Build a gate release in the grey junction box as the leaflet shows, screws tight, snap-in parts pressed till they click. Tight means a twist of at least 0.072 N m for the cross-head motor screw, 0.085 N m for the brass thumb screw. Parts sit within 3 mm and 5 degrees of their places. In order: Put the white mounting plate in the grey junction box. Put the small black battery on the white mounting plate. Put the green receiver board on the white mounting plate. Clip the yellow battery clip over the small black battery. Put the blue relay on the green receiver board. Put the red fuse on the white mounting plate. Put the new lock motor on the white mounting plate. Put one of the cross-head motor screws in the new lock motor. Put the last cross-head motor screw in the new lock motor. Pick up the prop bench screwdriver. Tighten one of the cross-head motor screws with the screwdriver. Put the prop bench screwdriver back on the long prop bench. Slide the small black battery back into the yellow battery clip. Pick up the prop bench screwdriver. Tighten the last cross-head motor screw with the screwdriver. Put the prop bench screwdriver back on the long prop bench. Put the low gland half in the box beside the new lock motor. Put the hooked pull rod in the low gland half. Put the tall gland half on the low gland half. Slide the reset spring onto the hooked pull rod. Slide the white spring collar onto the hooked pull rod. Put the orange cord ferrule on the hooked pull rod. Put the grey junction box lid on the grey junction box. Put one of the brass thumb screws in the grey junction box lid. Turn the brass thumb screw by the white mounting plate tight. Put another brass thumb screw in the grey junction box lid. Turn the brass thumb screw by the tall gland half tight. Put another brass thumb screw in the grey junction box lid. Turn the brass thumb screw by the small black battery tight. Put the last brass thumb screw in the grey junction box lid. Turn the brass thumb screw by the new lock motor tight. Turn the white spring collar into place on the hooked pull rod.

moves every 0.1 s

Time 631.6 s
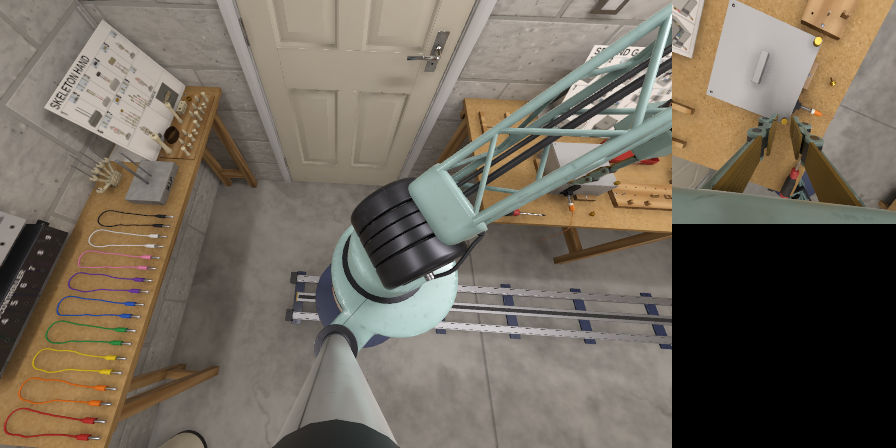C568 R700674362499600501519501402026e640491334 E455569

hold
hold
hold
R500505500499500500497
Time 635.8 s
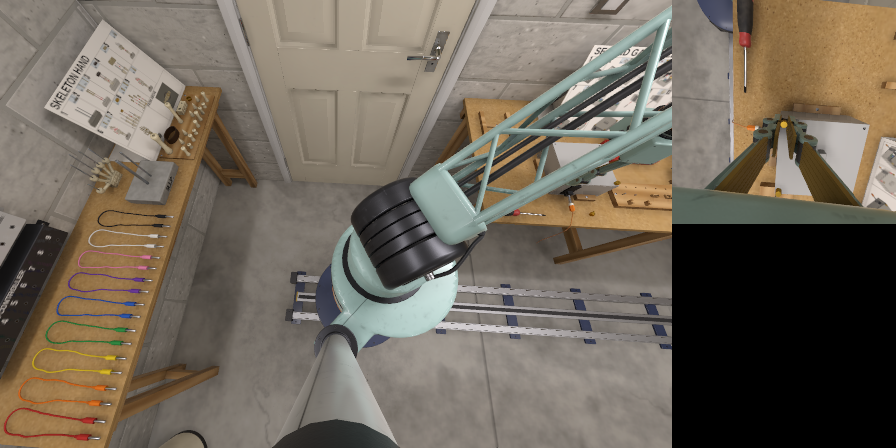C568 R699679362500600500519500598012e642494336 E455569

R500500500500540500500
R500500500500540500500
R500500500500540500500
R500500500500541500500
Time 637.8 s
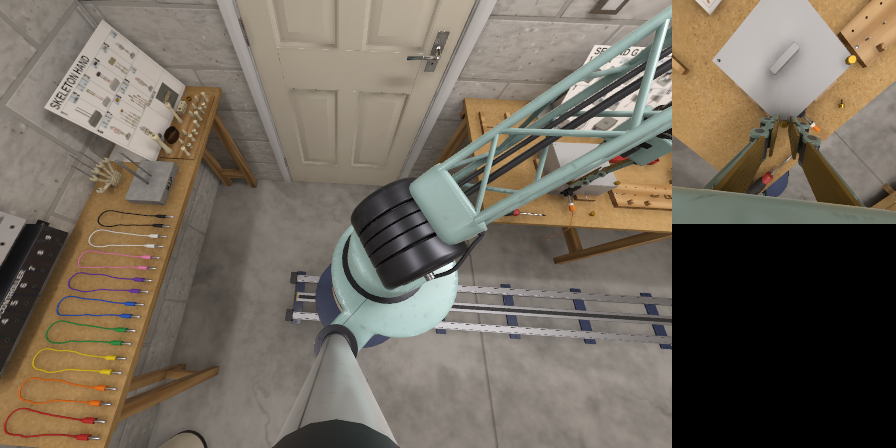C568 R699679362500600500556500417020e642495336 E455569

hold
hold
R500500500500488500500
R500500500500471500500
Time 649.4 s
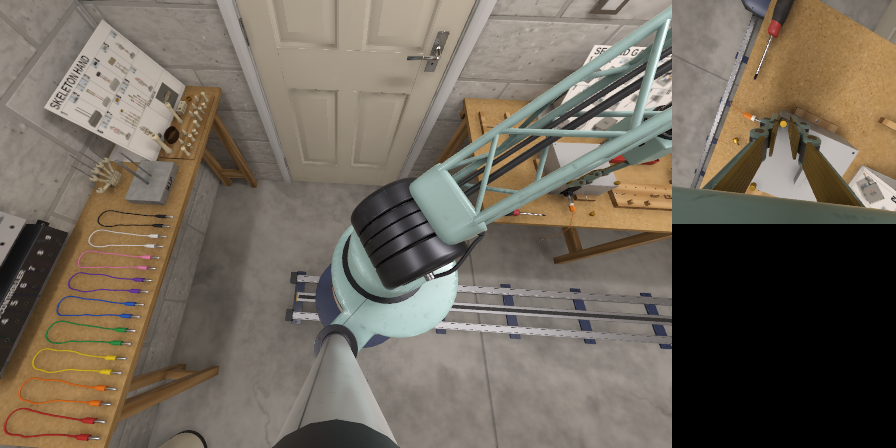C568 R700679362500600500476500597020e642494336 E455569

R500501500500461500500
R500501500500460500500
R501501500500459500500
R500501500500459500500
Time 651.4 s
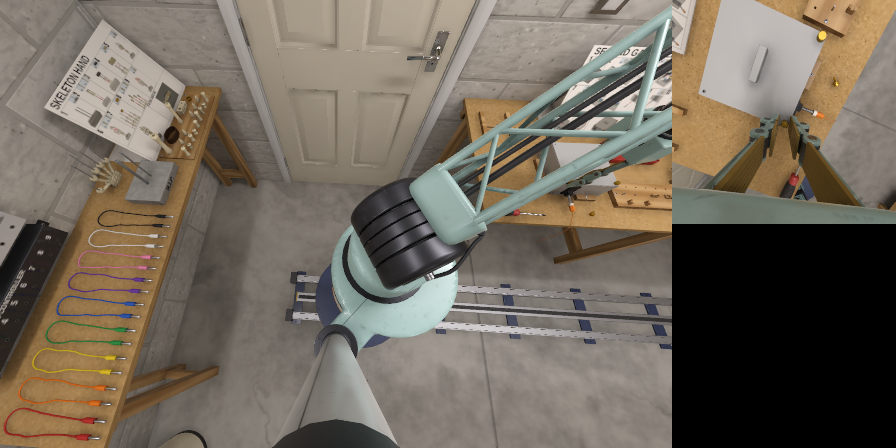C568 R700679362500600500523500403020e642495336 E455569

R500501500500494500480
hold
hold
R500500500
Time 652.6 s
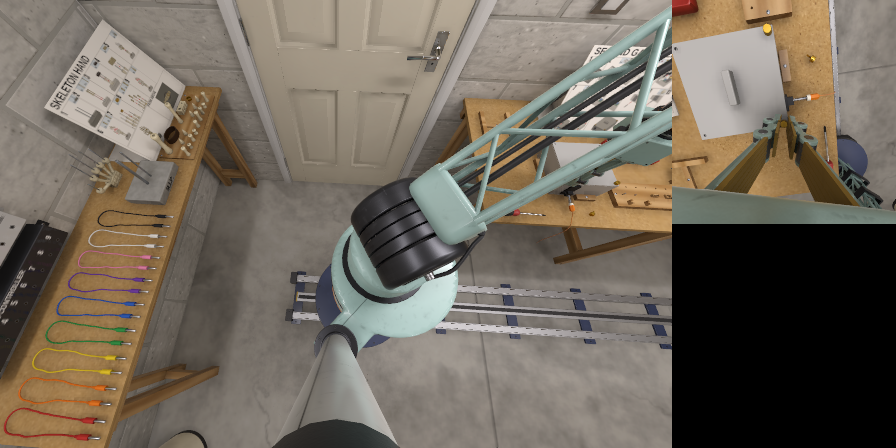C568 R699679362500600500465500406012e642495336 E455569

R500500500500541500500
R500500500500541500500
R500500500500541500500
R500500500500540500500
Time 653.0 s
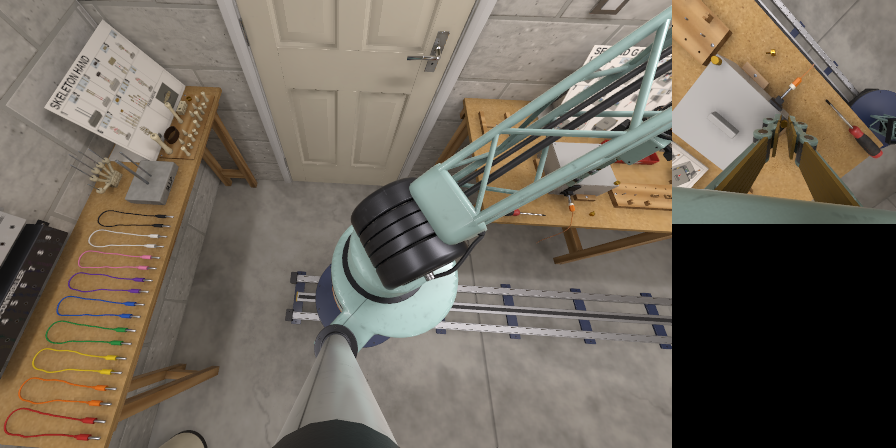C568 R699679362500600500416500445012e642494336 E455569

R500500500500540500500
R500500500500541500500
R500500500500541501500
R500500500500540501500
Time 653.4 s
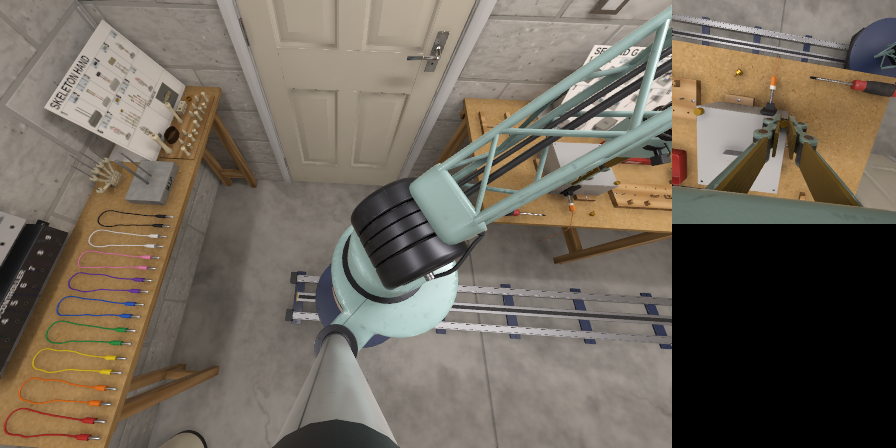C568 R699679362500600500401500512012e642495336 E455569

R500500500500540500500
R500500500500541500500
R500500500500541500500
R500500500500541500500
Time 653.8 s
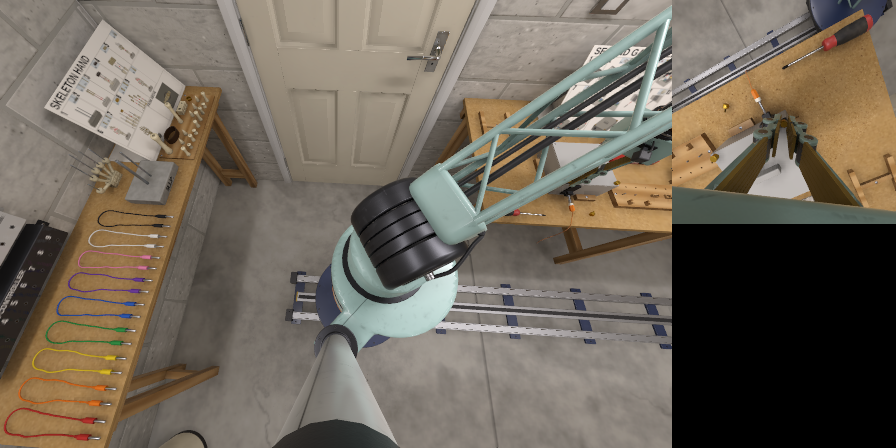C568 R699679362500600500427500568012e642495336 E455569

R500500500500541500500
R500500500500540500500
R500500500500539500500
R500500500500539500500
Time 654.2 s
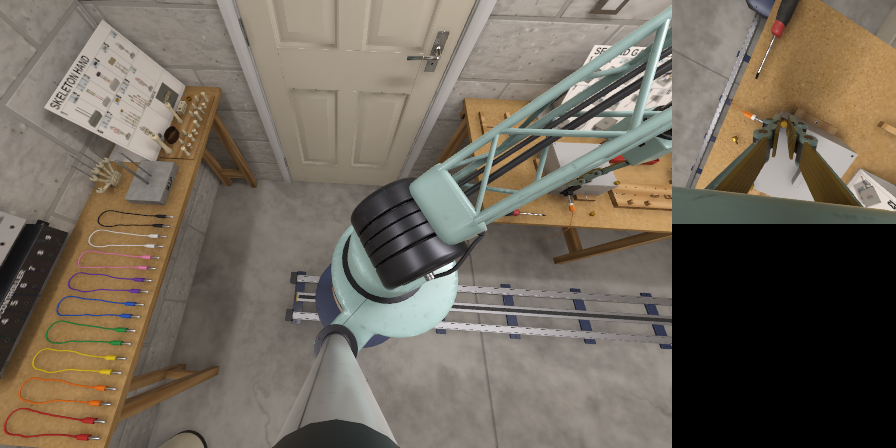C568 R699679362500600500479500598012e642495336 E455569

R500500500500539500500
R500500500500539500500
R500500500500540500500
R500500500500540500500
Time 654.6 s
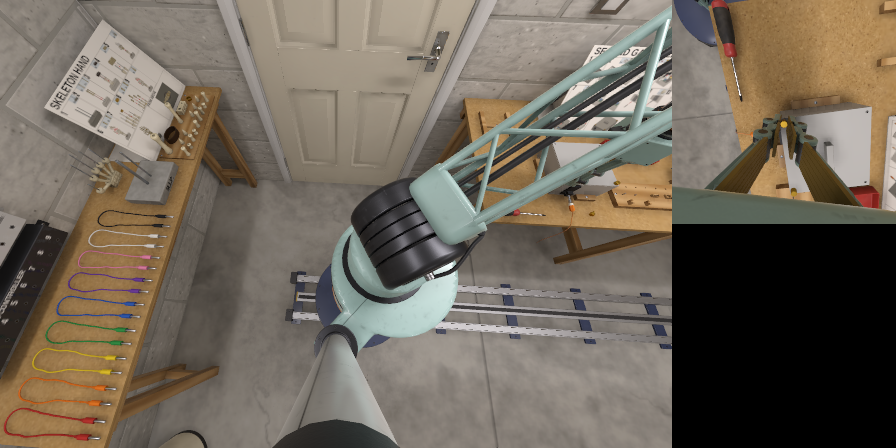C568 R699679362500600500539500592012e642495336 E455569

R500500500500540500500
R500500500500541500500
R500500500500541500500
R500500500500540500500
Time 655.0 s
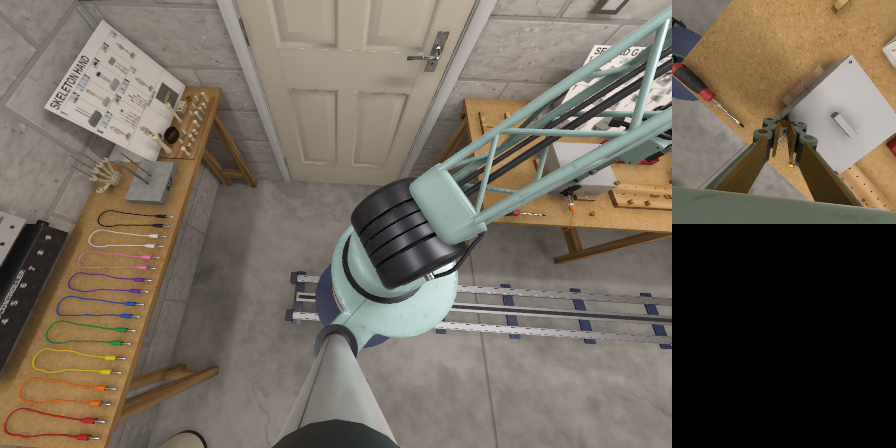C568 R699679362500600500586500551012e642494336 E455569

R500500500500541500500
R500500500500541500500
R500500500500540501500
R500500500500540501500
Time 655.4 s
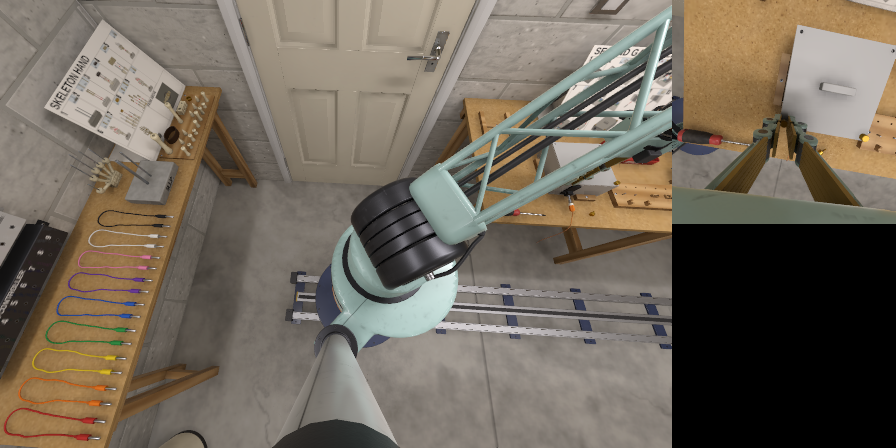C568 R699679362500600500600500492012e642495336 E455569

R500500500500541500500
R500500500500541500500
R500500500500541500500
R500500500500541500500
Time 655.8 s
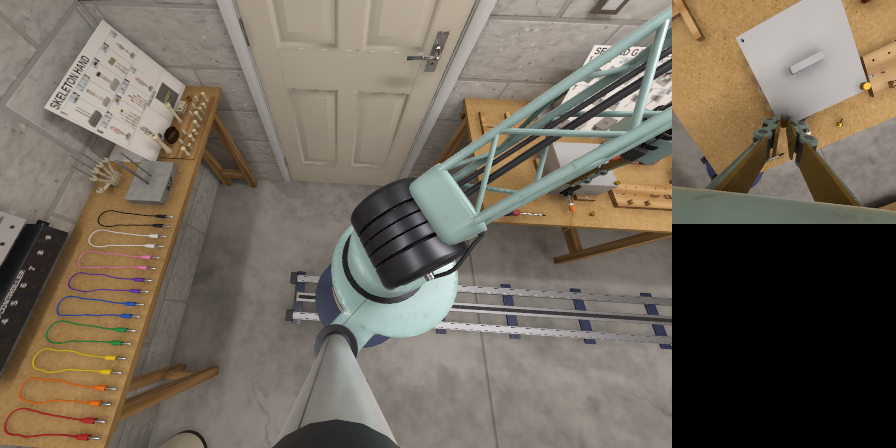C568 R699679362500600500575500434012e642495336 E455569

R500500500500535500500
R500500500500520500500
hold
hold
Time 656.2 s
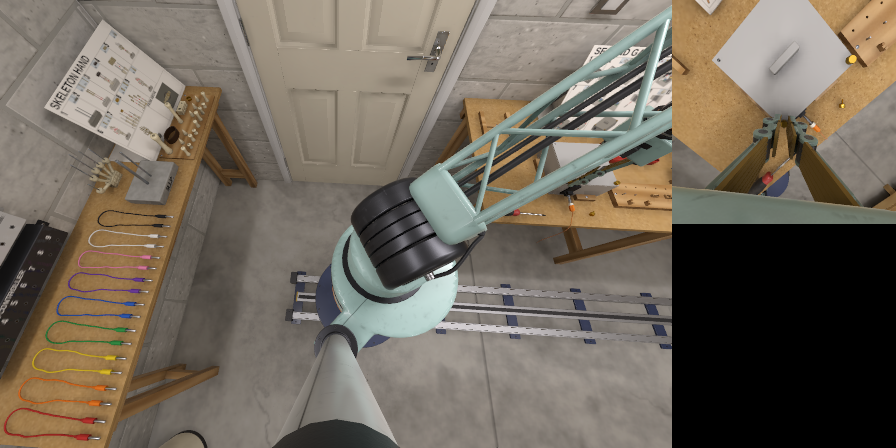C568 R699679362500600500556500417012e642495336 E455569

R500500500500500500510
R500500500500500500508
hold
hold
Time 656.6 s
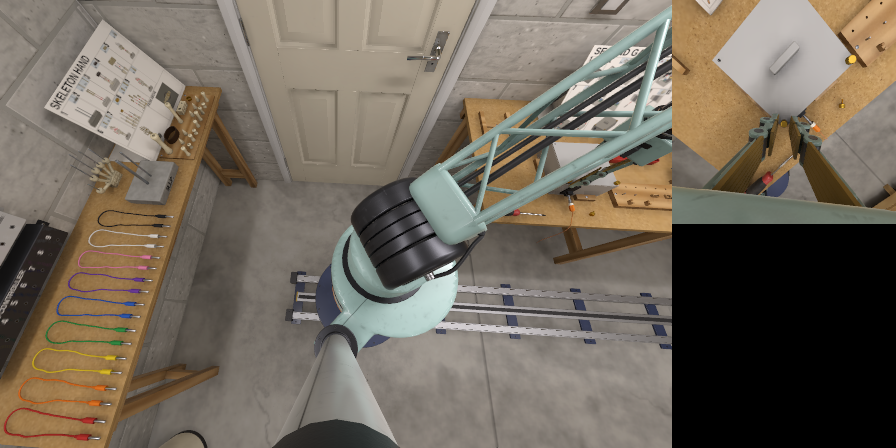C568 R699679362500600500556500417022e642494336 E455569

R500501500500499500500
R500501500500487500500
R500501500500471500500
R500501500500462500500
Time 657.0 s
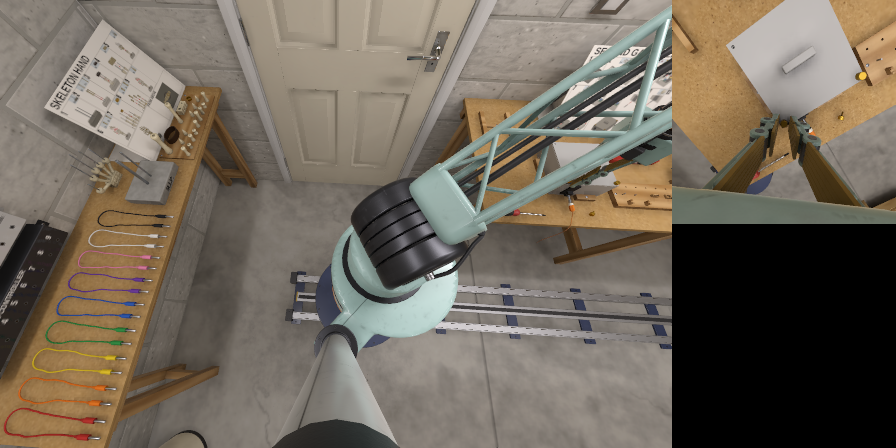C568 R699679362500600500577500437020e642494336 E455569

R500501500500459500500
R500501500500458500500
R500501500500459500500
R500501500500460500500
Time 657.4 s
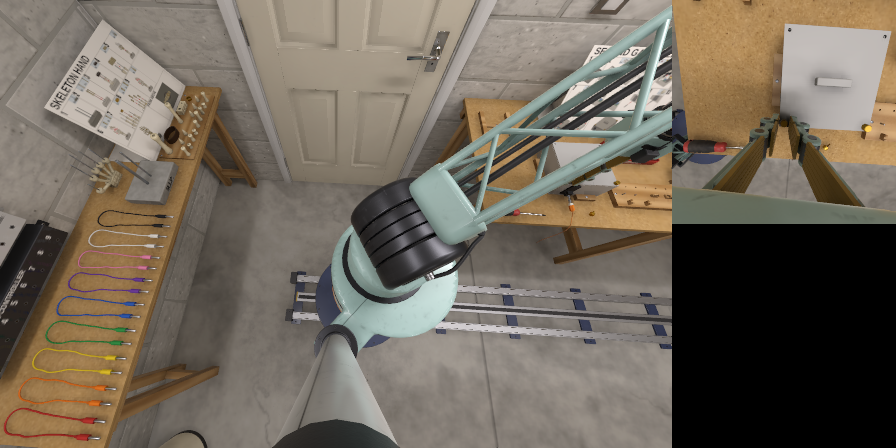C568 R699679362500600500599500487020e642494336 E455569

R500501500500460500500
R500501500500459500500
R500501501500459500500
R500501501500460500500
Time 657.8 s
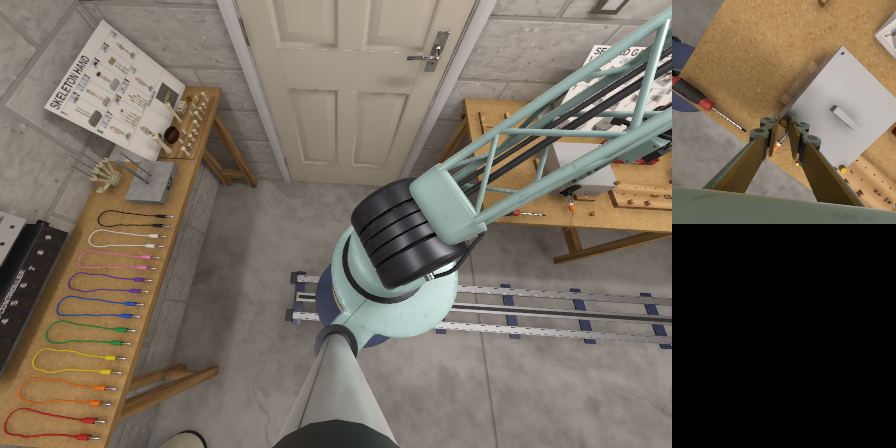C568 R699679362500600500584500554020e642494336 E455569

R500501500500460500500
R500501500500459500500
R500501500500459500500
R500501500500460500500
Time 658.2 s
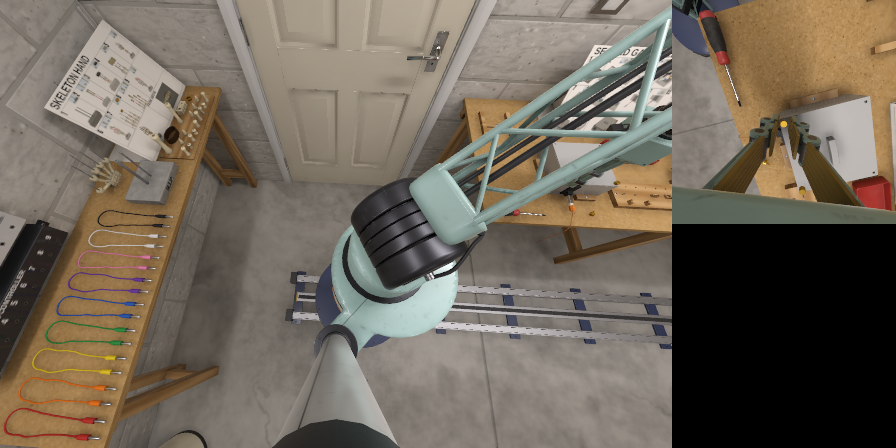C568 R699679362500600500537500593020e642494336 E455569

R500501500499460500500
R500501500499460500500
R500501500500459500500
R499501499500459500500
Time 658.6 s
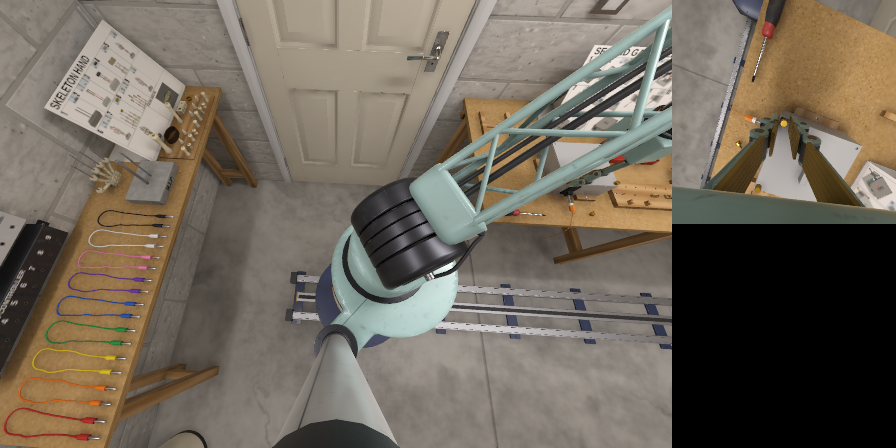C568 R700679362499600500475500597020e642495336 E455569

R499501500500460499500
R499501500500460499500
R500501500500460500500
R500501500500460500500
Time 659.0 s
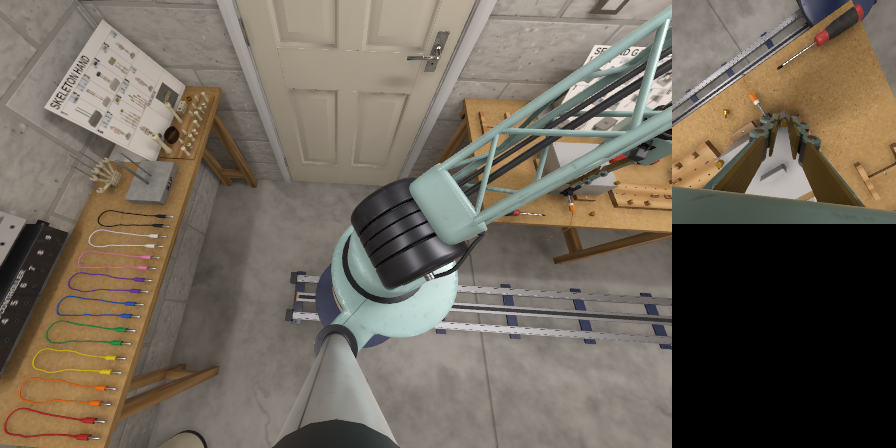C568 R699679362500600500423500564020e642494336 E455569

R500501500500460500500
R500501500500459500500
R501501500500459500500
R501501500500460500500
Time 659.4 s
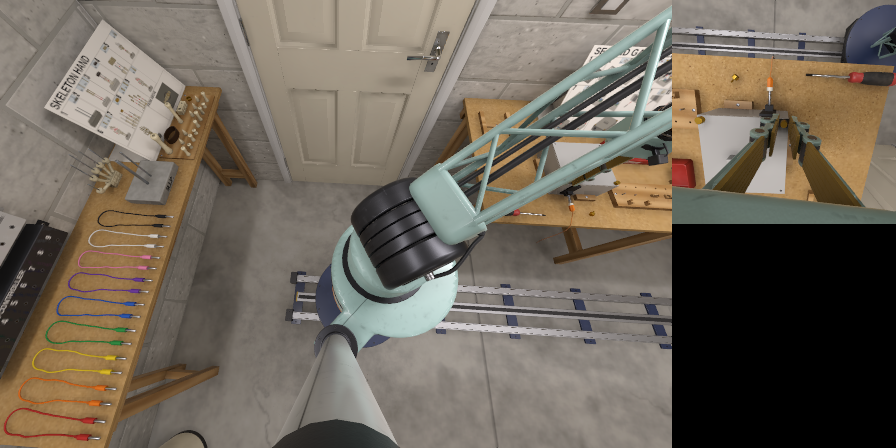C568 R699679362500600500401500515020e642494336 E455569

R500501501500460500500
R500501501500460500500
R500501500500460500500
R500501500500459500500
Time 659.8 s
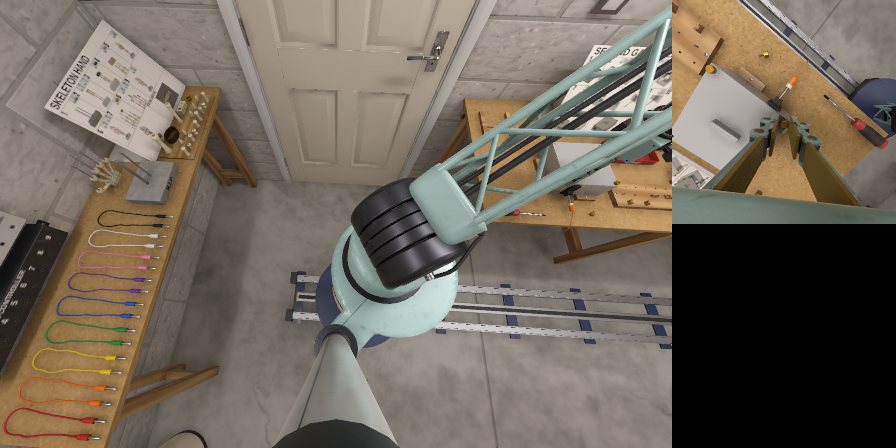C568 R700679362500600500415500448020e642494336 E455569

R500501500500459500500
R499501500500460500500
R500501500500460500500
R500501500500459500500
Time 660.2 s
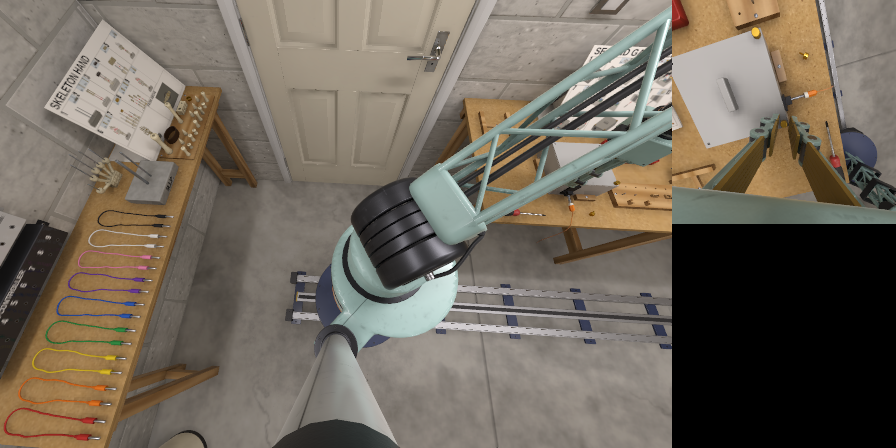C568 R699679362500600500454500411020e642494336 E455569

R500501500500459500500
R499501500499460500500
R499501500499462500500
R500501500500475500500
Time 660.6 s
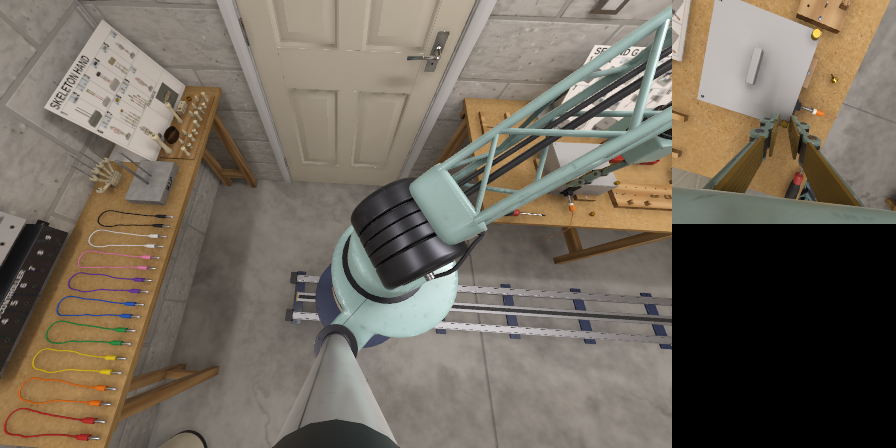C568 R699679362500600500518500402020e642494336 E455569

R500501499500491500480
hold
hold
hold
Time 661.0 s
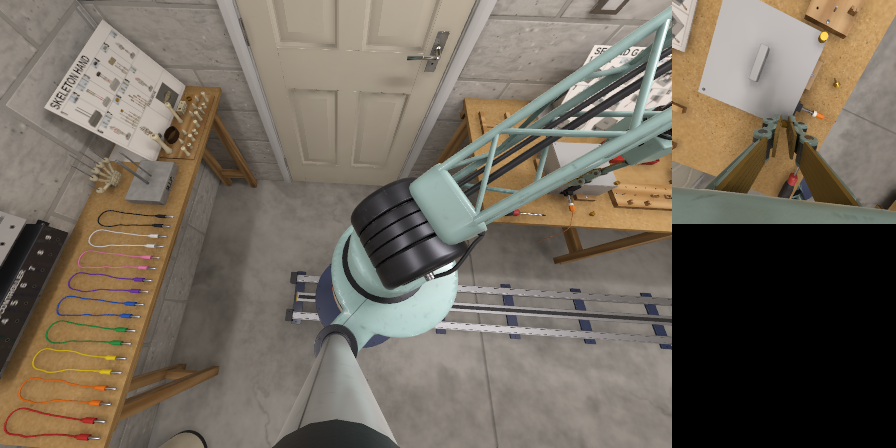C568 R699679362500600500522500402012e642495336 E455569

hold
hold
R500500500500502500500
R500500500500515500500
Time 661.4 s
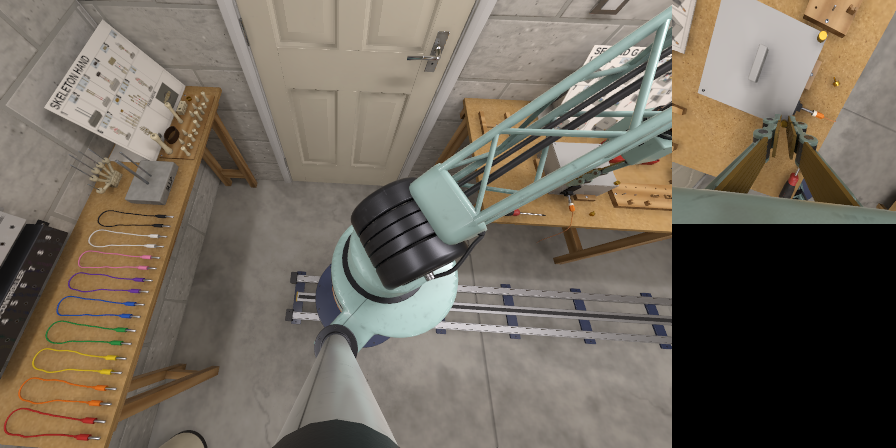C568 R699679362500600500518500402012e642495336 E455569

R500500500500531500500
R500500500500539500500
R500500500500540500500
R500501500500539500500
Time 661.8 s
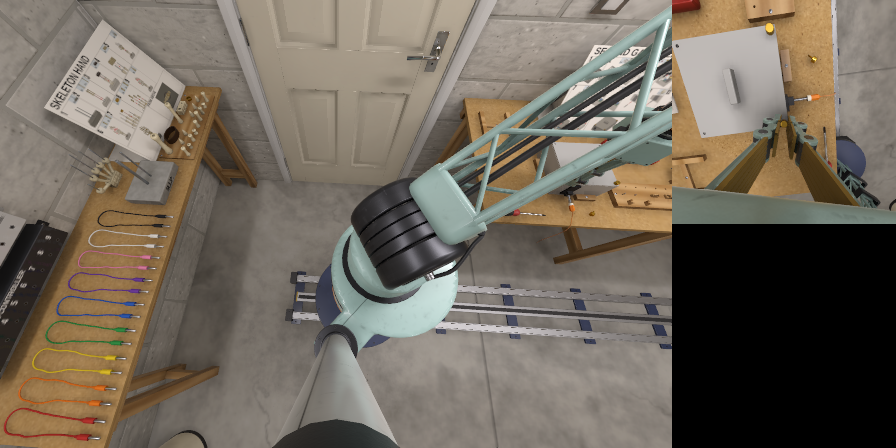C568 R699679362500600500460500408012e642495336 E455569

R500500500500539500500
R500500500500539500500
R500500500500540500500
R500500500500540500500
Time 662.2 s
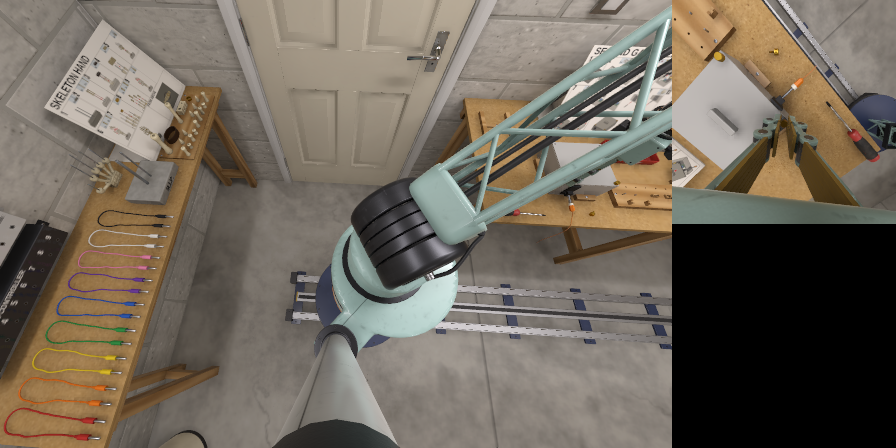C568 R699679362500600500419500441012e642494336 E455569

R500500500500540500500
R500500500500540500500
R500501500500540500500
R500501500500539500500
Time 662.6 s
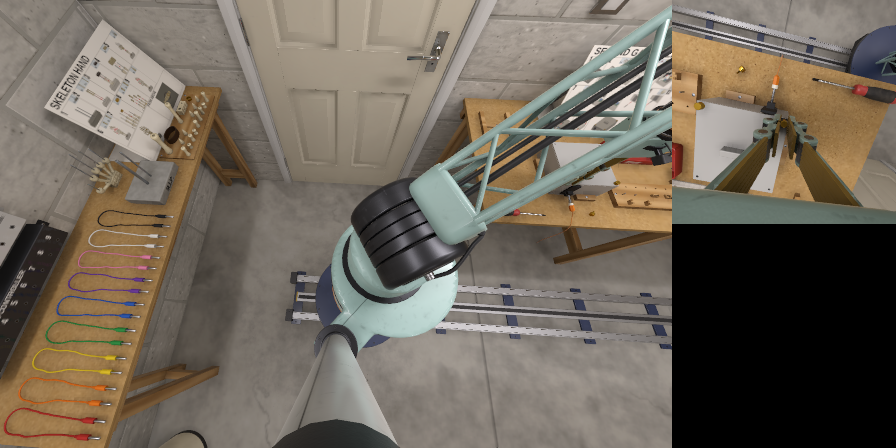C568 R699679362500600500400500506012e642494336 E455569

R500501500500539501500
R500501500500540500500
R500501500500540500500
R500501500500540500500
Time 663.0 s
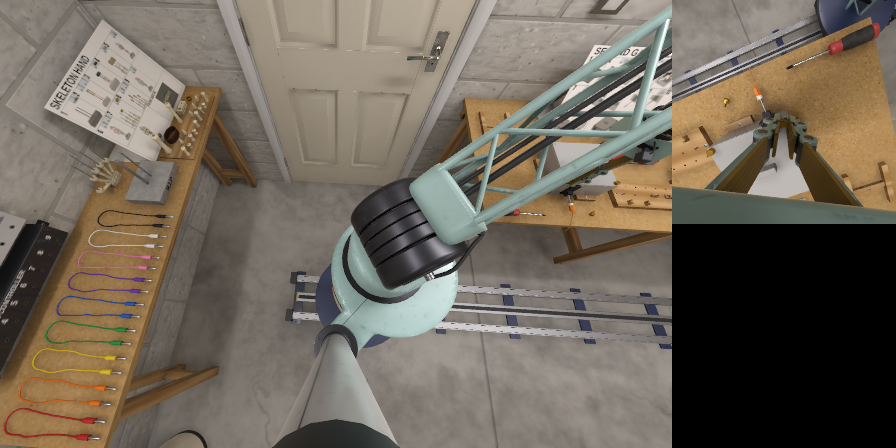C568 R699679362500600500421500561012e642494336 E455569

R500501500500540500500
R500501500500540500500
R500501500500540500500
R501501500500540501500
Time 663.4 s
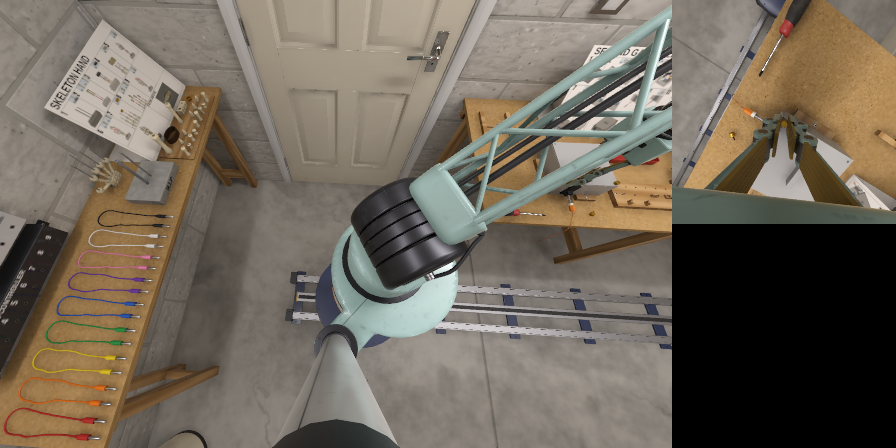C568 R699679362500600500470500596012e642494336 E455569

R501501500500540500500
R500501500500540500500
R500501500500540500500
R500501500500540500500
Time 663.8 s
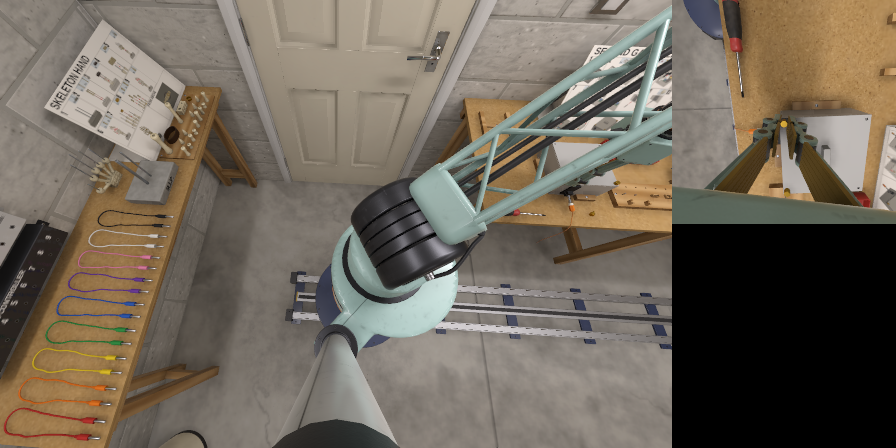C568 R699679362500600500523500597012e642495336 E455569

R500501500500540500500
R500501500500540500500
R500501500500540500500
R500501500500540500500
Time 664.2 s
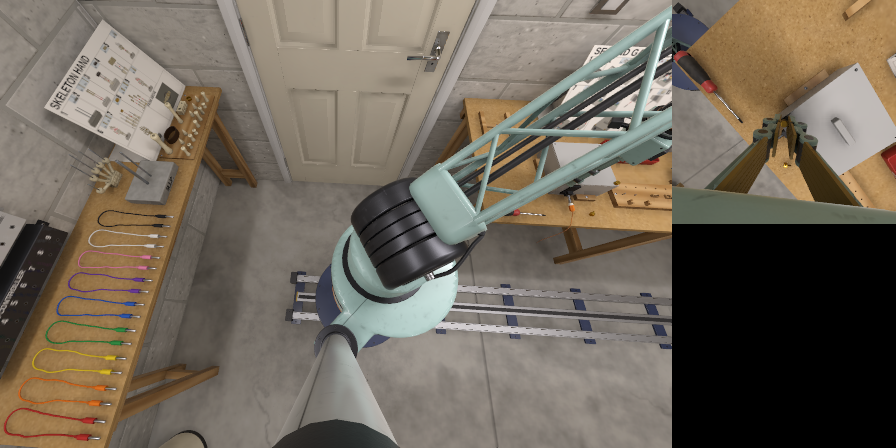C568 R699679362500600500580500560012e642495336 E455569

R500501500500531500500
R500501500500515500500
hold
hold
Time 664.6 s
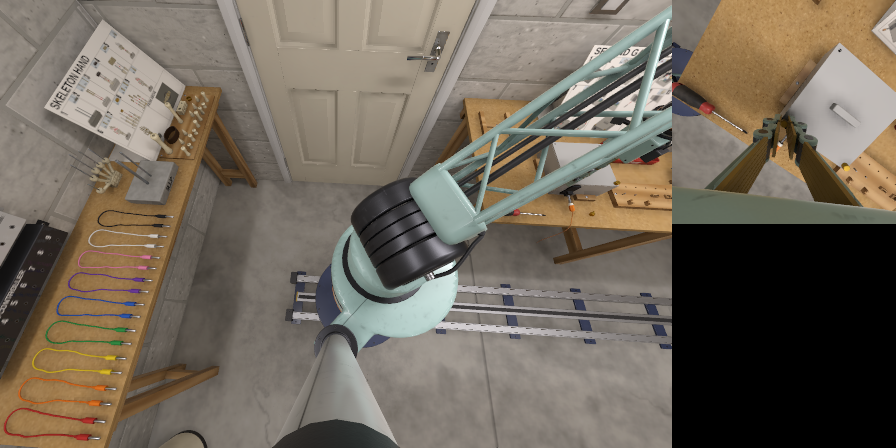C568 R699679362500600500590500543012e642495336 E455569

R501501500500515500500
R500501500500527500500
R500501500500520500500
hold
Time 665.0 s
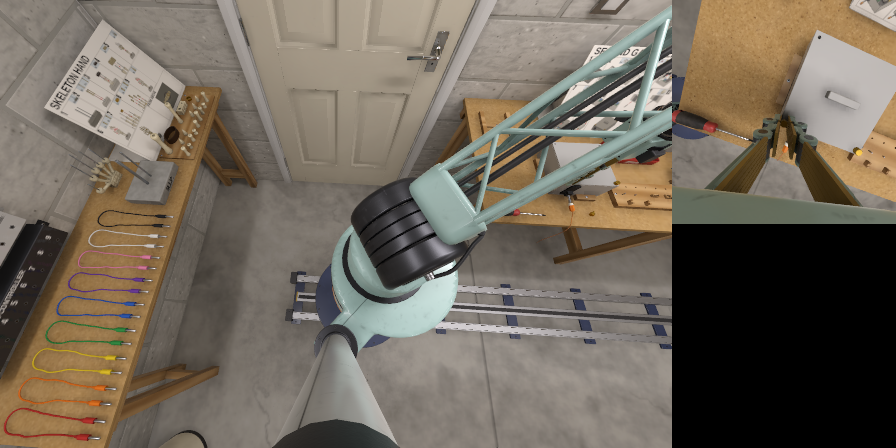C568 R699679362500600500598500518012e642495336 E455569

hold
hold
R501501500500500500512
hold
hold
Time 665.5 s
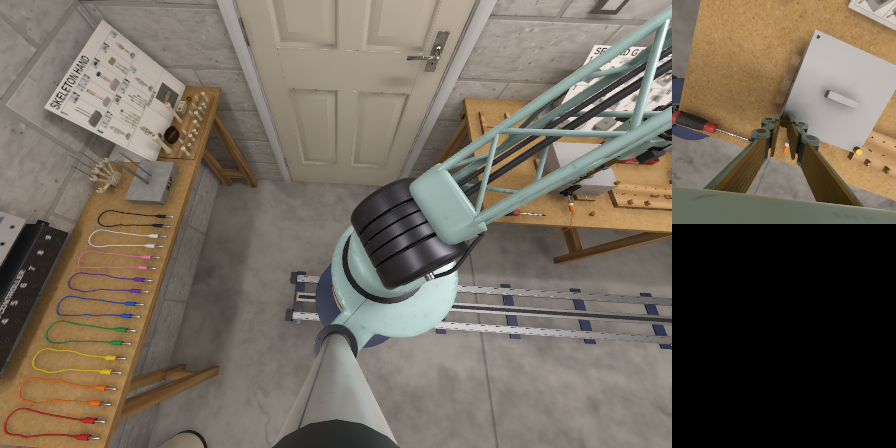C568 R700679362500600500598500518022e642495336 E455569

R500501500
hold
hold
R500497500
R500489500
